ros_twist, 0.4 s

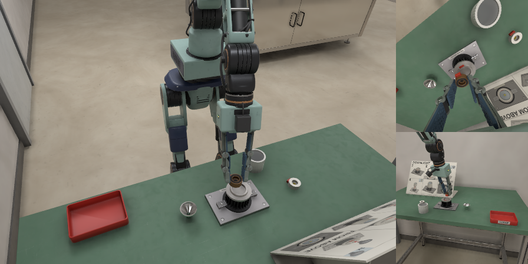R 603 -119 976, 34 -8 -94, 22 98 0, 32. Base. Camera 1011 -373 1506, -72 26 -65, 32 95 3

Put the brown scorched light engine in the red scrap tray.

twist: {linear: {x: -0.029, y: -0.179, z: 0.038}, angular: {x: 0.01, y: 0.01, z: -0.28}}
gripper: {position: 0.023}
cmd_vel: {linear: {x: 0.000, y: 0.000}, angular: {z: 0.000}}
